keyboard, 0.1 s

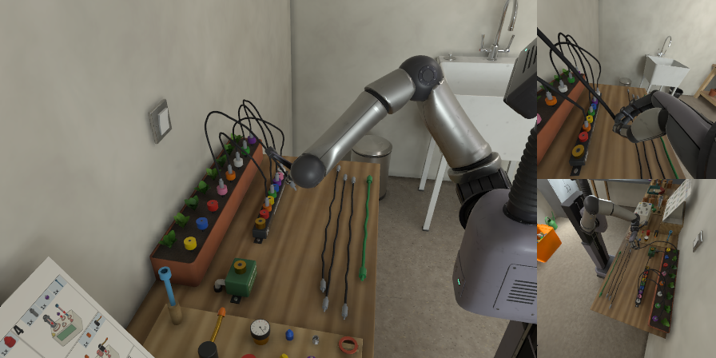R 30 576 859, -47 77 44, 64 -5 77, 5, tips 13 29 104, 20 47 106, 5 48 106, -8 36 46. Base. Camera 808, -3 56 83, 100 5 0

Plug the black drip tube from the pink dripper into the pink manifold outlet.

> d2 r2 w27 i3 q1 j3 x5
